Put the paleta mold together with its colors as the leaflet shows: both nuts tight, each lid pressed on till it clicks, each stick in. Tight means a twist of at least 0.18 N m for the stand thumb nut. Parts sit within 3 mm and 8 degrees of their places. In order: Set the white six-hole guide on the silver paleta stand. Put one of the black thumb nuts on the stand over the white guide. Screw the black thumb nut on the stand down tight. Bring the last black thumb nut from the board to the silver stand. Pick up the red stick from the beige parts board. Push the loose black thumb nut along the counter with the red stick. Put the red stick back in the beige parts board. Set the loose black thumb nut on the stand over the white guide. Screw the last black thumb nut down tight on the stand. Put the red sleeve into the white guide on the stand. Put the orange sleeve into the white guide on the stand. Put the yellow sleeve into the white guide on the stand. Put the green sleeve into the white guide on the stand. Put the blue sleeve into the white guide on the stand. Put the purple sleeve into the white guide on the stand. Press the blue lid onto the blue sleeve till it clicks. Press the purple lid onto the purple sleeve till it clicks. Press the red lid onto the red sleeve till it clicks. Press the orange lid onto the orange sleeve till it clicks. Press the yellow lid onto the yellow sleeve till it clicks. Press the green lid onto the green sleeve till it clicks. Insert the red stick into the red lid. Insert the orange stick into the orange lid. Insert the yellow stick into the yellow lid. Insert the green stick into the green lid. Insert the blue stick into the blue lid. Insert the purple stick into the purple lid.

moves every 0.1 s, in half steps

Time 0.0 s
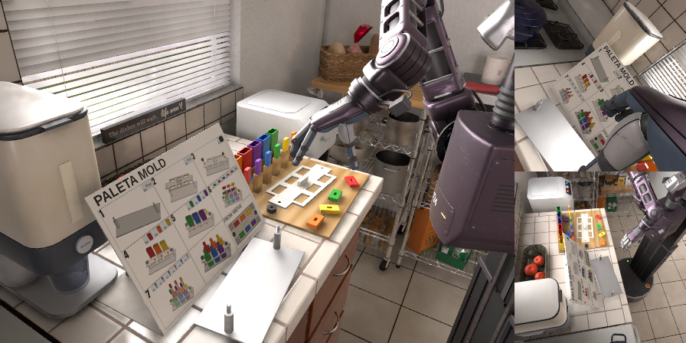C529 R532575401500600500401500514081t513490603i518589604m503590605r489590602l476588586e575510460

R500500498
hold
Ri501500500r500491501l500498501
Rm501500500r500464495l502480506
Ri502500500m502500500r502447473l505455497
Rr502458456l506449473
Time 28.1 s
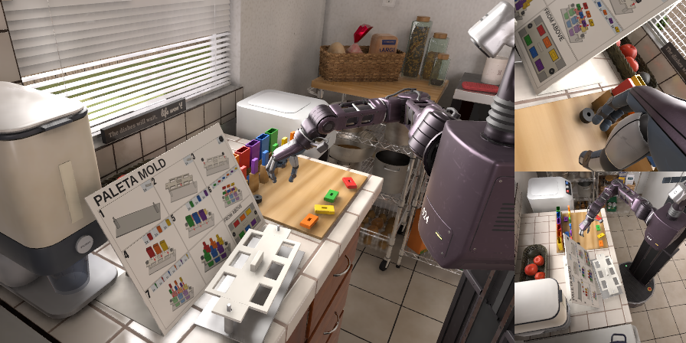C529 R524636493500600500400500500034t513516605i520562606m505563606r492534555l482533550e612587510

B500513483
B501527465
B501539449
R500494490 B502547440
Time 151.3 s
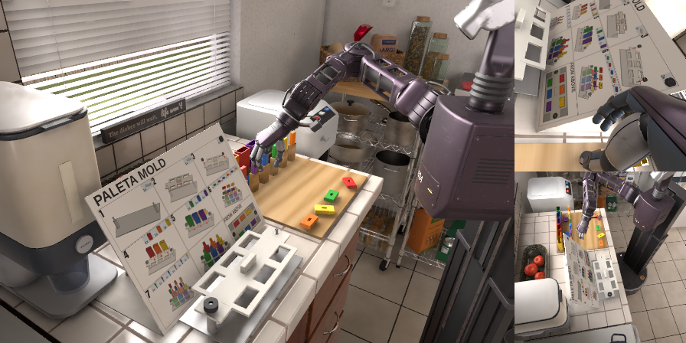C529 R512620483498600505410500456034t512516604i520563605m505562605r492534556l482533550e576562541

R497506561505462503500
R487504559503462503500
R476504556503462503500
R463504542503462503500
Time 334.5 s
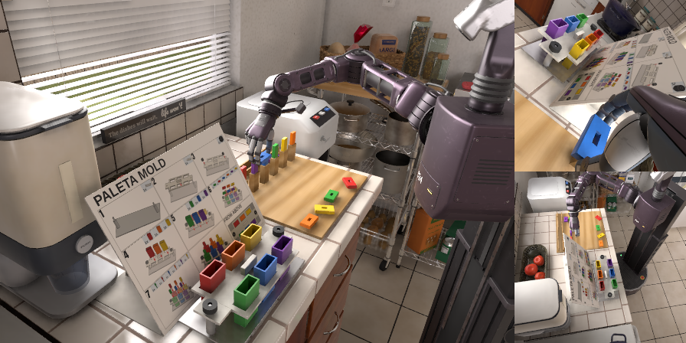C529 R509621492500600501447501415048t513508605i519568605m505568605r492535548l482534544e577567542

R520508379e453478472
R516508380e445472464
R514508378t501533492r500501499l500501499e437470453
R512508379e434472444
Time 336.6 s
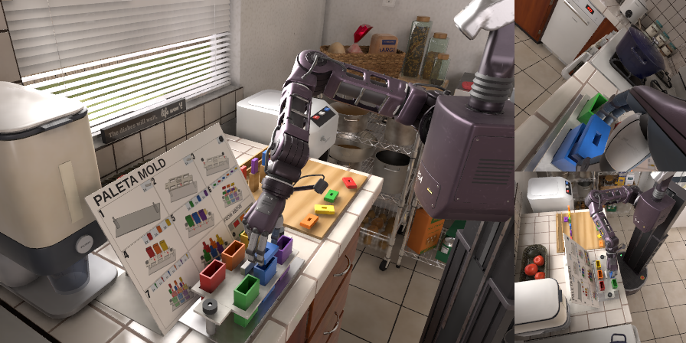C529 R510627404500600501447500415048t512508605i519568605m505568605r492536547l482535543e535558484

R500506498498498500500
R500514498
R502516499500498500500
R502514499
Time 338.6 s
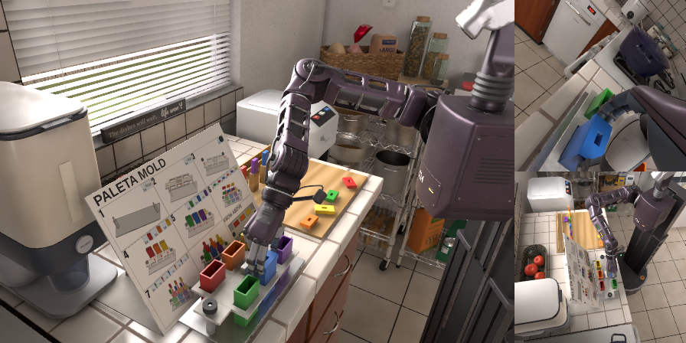C529 R510633404499600499448499414048t511507604i519567605m505568605r492536547l482535543e534563484

R500512500
R500502500t502526496i500488499m500488498
R500502500t501509500i500496500m500496500
Rt500499500i500501500m500501500
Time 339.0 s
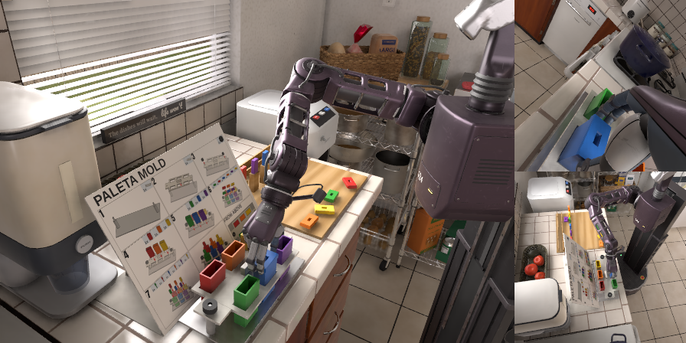C529 R510633404499600500448500414049t512506604i520568605m505568605r492536547l482535543e534563484

Rt500497500i499503500m500503500
Rt500496500i499505500m500505500
Rt500494500i500509500m500509500r500500503l500500502
Rt501497500i501506500m500506500r500499503l500499503
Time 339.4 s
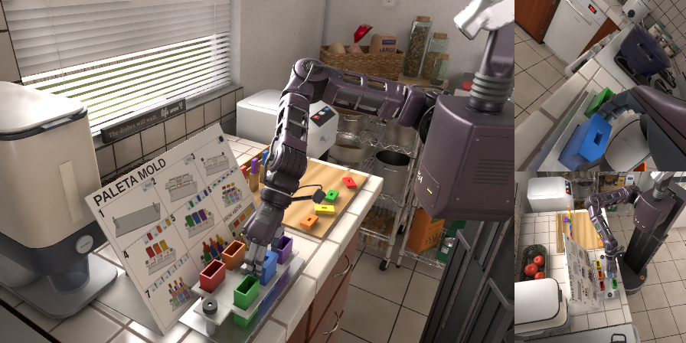C529 R509633404500600500448500414060t512502604i519574605m505574605r492536548l482535543e534563484

Rt501500500m500503500r500498506l500498505
R502496499r500500503l500499503
R502476500r500500503l500500503e505478503
R502456509t500498500i500503500m500503500e510464511
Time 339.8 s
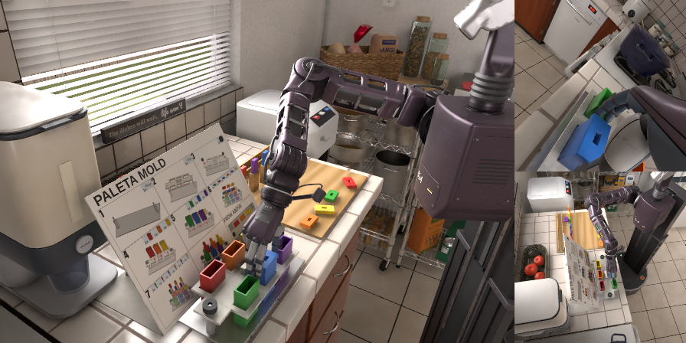C529 R509632404500600500449500414063t513501604i520577605m505577605r492535553l482533548e534562485

R505446538r500499503l501500502e518458542
R509450572e527462573
R512464602500502500500e536474596
R511478614500504500500e544486604
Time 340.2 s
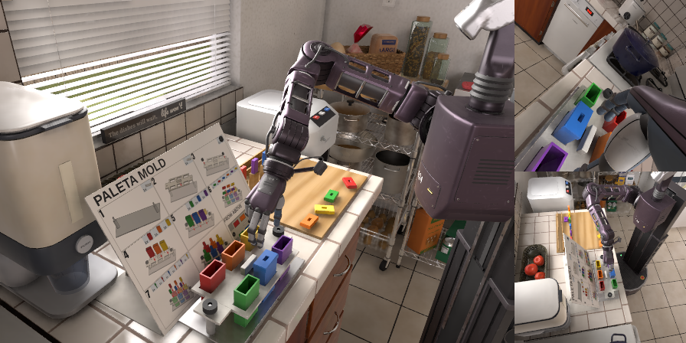C529 R511622417499600500448499415068t512499604i520580605m505580605r492534555l482533550e540554497

R512488618e552496606
R512494616500502500500e557502601
R512496616500502498500
R512496616502504499500
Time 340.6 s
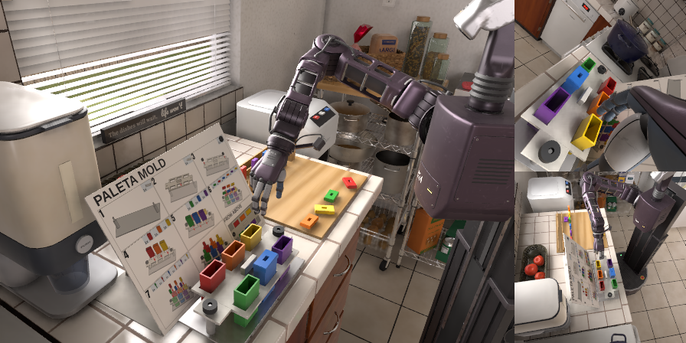C529 R513620441499600499446499416068t512499604i520580605m505580605r492534555l482533550e551554519

R512496618
R512496618
R510496616500502498500e583528572
R510496616500504498500e583530562
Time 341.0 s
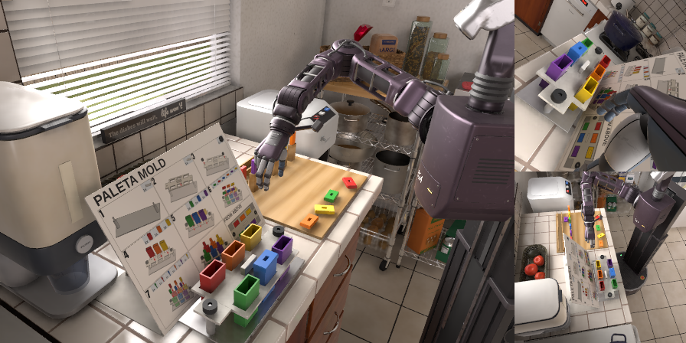C529 R515619466499600499445499417068t512499604i520580605m505580605r492534555l482533550e568560536

R510496616502504500500e585530554
R512496618502504500500
R511496620
R510496618500502498500
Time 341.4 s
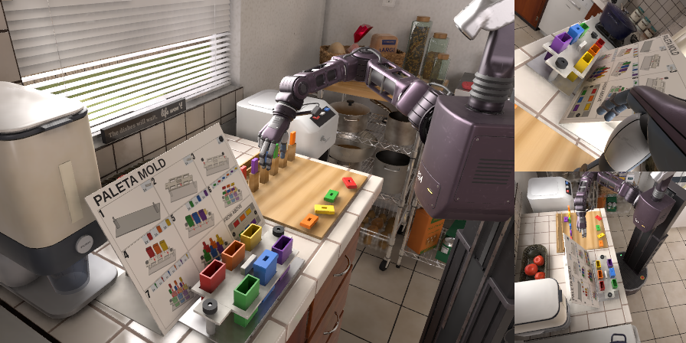C529 R517619490499600499442499418068t512499604i520580605m505580605r492534555l482533550e585567545

R510496616502502499500
R510496618502504499500
R510496618
R509496620500504500500
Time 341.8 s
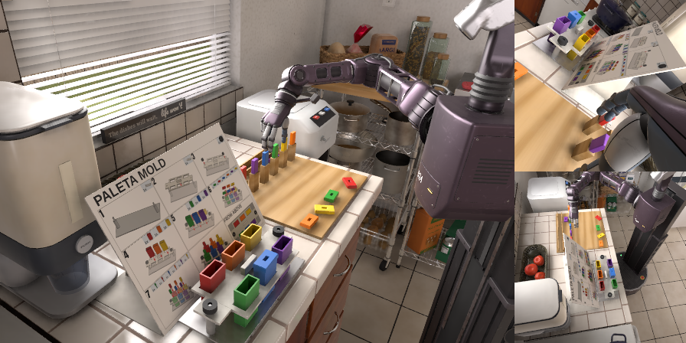C529 R519618514500600499441499419068t512499604i520580605m505580605r492534555l482533550e595572549

R510498618
R510504618502504499500
R510518616
R508534609502504499500
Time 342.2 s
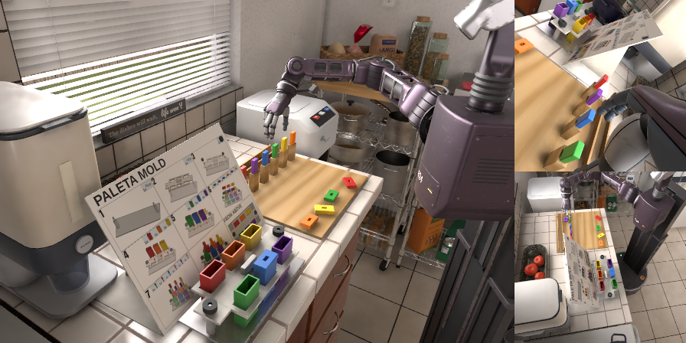C529 R521619539500600499439499421068t512499604i520580605m505580605r492534555l482533550e599574549

R507556597e479498495
R506576582
R504592559504502501500
R503598538
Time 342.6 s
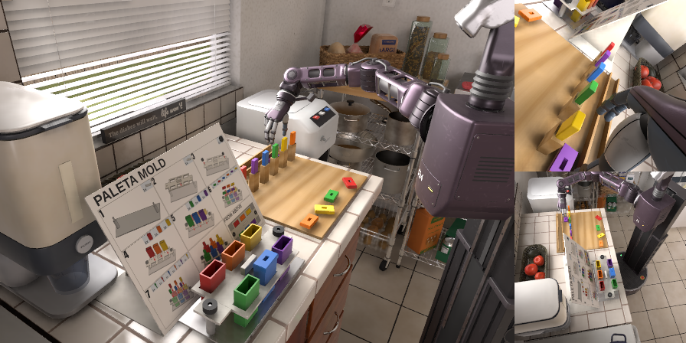C529 R523634556500600499438499421068t512499604i520580605m505580605r492534555l482533550e593576548

R502578517502502500500
R503554505
R502528499
hold
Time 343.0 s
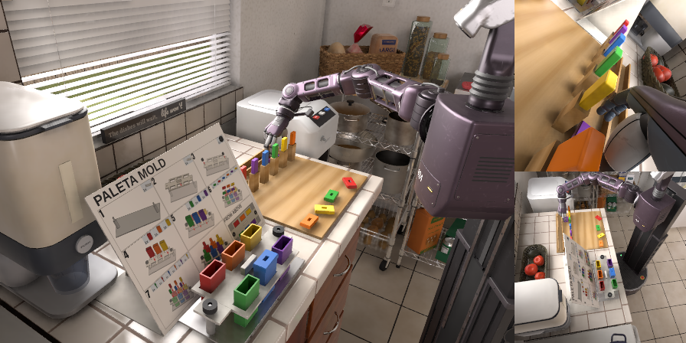C529 R523646558500600500437500422068t512499604i520580605m505580605r492534555l482533550e589579547

hold
hold
R501504496500500498500
R501510496
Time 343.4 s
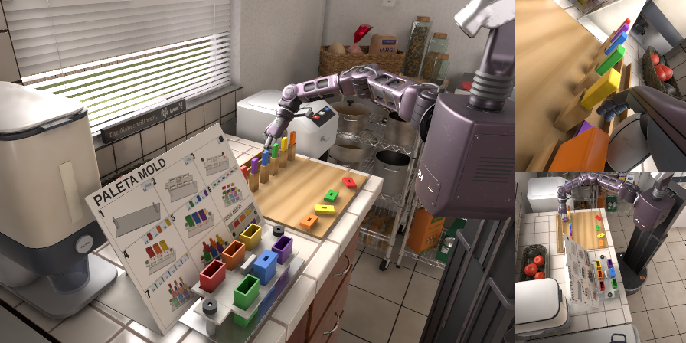C529 R523647558500600500437500422068t512499604i520580605m505580605r492534555l482533550e589579547

R501518496
R500524498t500506500i500495500m500495500
R500522498
R501518496t500506500i500495500m500495500
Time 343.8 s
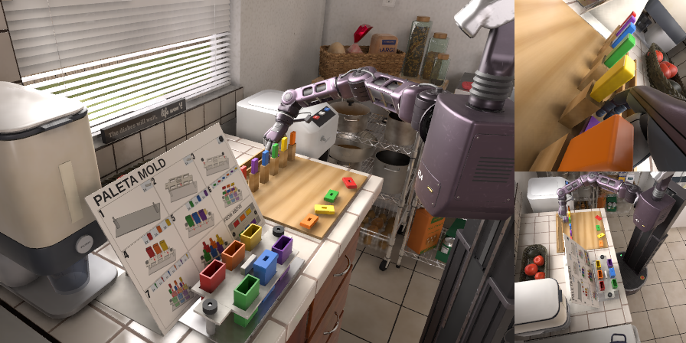C529 R523651558501600500437500422059t513504604i520575605m505576605r492534555l482533550e587581546

Rt500505500i500495500m501495500
Rt500505500i500495500m501495500
R500498498t500505500i500495500m500495500
Rt500500501i500499500m500498500
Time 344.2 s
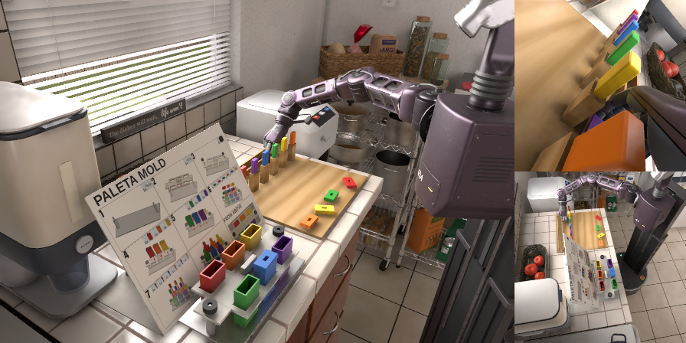C529 R523652558501600500437500422052t513507604i520571605m505571605r492534555l482533550e586582546

Rt501512499i500495500m500495499r500500499
Rt502525496i499489499m500490498r500500497l500500498
Rt502534492i499484498m499485497
R502486499t502531493l500500498
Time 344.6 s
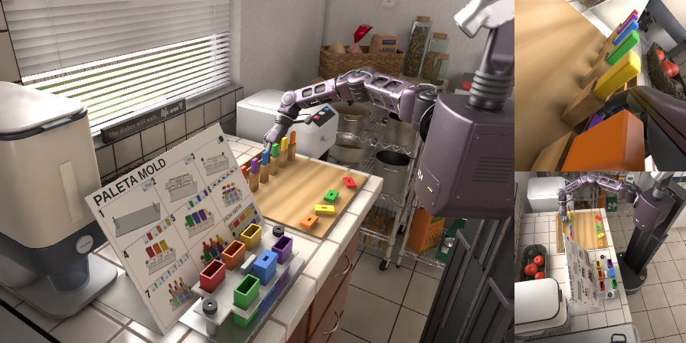C529 R523652558501600500437500422048t513510605i520571605m505571605r492534553l482533548e586582546

R502462499t502532492i499482497m499483496r500500498l500500498
R501432496r500500498
R501404496m500483496r500500498l501500498
R501390488r500500498
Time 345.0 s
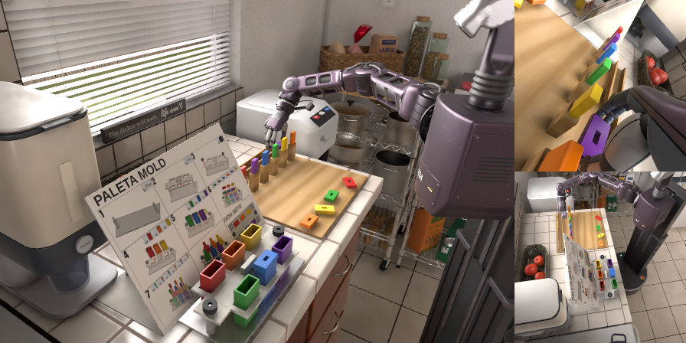C529 R523637558500600500437500422048t513509605i520570605m505570605r492534551l483533546e591578548

R500396475
R501414449r499500498l500500498
R500440418500498500500
R498464394500496500500
